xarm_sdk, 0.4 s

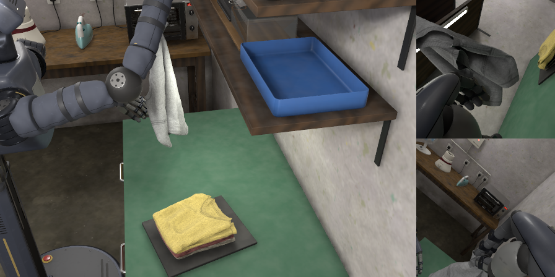R 503 41 1410, -3 30 -95, -9 95 30, 0, tips 14 37 125, 21 49 125, 7 50 126, -13 47 122, -28 49 109. L 426 149 986, 67 -31 -68, -34 68 -64, 52, tips 15 -13 124, 21 -81 125, 4 -80 125, -13 -81 122, -28 -83 109. Base. Camera 387 -1309 1856, 17 81 -56, 98 -22 -2
right.set_servo_cartesian([502.6, 41.1, 1410.1, 162.3, 0.1, -174.4])
right.set_gripper_position(0)
right.move_thumb(14.0, 37.4, 124.6)
right.move_index(21.2, 48.8, 125.1)
right.move_middle(6.6, 49.5, 126.3)
right.move_ring(-12.6, 47.0, 121.7)
right.move_little(-27.6, 49.1, 109.0)
left.set_servo_cartesian([426.3, 149.4, 986.2, -136.5, 20.6, -135.0])
left.set_gripper_position(461)
left.move_thumb(14.8, -13.5, 124.3)
left.move_index(21.3, -80.6, 125.1)
left.move_middle(3.8, -80.5, 125.0)
left.move_ring(-12.5, -81.2, 121.6)
left.move_little(-27.6, -82.7, 109.2)
base.move(0.0, 0.0, 0.0)

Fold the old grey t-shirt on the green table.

right.set_servo_cartesian([502.9, 41.0, 1414.5, 162.3, 0.2, -174.3])
right.move_thumb(18.7, 69.9, 109.1)
right.move_index(18.9, 31.0, 116.3)
right.move_middle(4.9, 39.5, 120.3)
right.move_ring(-12.6, 46.5, 121.6)
right.move_little(-27.5, 49.1, 108.9)
left.set_servo_cartesian([419.4, 116.0, 985.0, -137.0, 35.6, -135.7])
left.set_gripper_position(463)
left.move_thumb(15.1, -13.1, 124.0)
left.move_index(21.3, -80.8, 125.1)
left.move_middle(3.8, -80.6, 125.0)
left.move_ring(-12.6, -81.0, 121.6)
left.move_little(-27.6, -82.5, 109.2)
base.move(0.1, 0.0, 0.0)
